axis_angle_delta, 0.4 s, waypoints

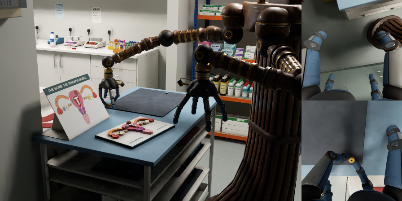R 811 -539 27, 0 0 -100, 99 15 0, 18, tips 0 -20 178, 131 0 169, 0 18 178, -134 0 167. L 479 431 234, 0 0 -100, -2 -100 0, 195, tips 0 110 179, 110 0 179, 0 -110 179, -110 0 179. Base. Camera 964 1904 774, -17 -94 -29, -98 17 1

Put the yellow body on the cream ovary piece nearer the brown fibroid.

right position: -0.4 0.9 3.1; rotation: -0.01 0.11 -0.99 0.5; gripper: 0.4; thumb: 0.0 0.3 -0.1; index: -0.5 0.0 0.3; middle: 0.0 -0.4 -0.2; ring: -0.1 0.0 0.0
left position: 0.0 0.0 0.0
base: 0.0 0.0 0.0
